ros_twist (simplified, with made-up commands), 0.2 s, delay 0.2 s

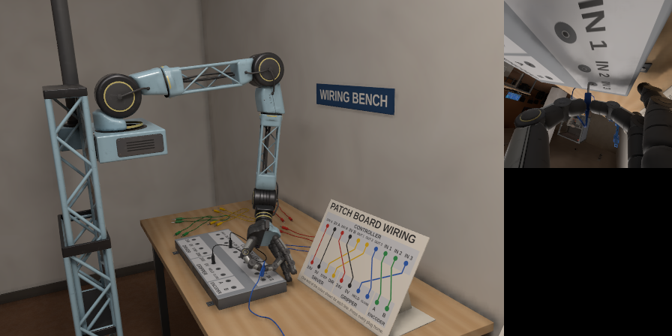R 423 -239 78, -38 -69 -62, 92 -32 -22, 4, tips 0 -15 158, 30 95 177, 0 13 160, -30 95 177. Base. Camera -149 -1488 765, 39 89 -24, 91 -41 -5

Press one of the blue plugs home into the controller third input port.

twist: {linear: {x: 0.000, y: -0.005, z: 0.008}, angular: {x: 0.00, y: 0.00, z: 0.00}}
gripper: {position: 0.000}
thumb: {thumb_x: 0.000, thumb_y: 0.010, thumb_z: -0.004}
index: {index_x: 0.000, index_y: 0.000, index_z: 0.000}
middle: {middle_x: 0.000, middle_y: -0.021, middle_z: -0.011}
ring: {ring_x: 0.000, ring_y: 0.001, ring_z: -0.005}
cmd_vel: {linear: {x: 0.000, y: 0.000}, angular: {z: 0.00}}
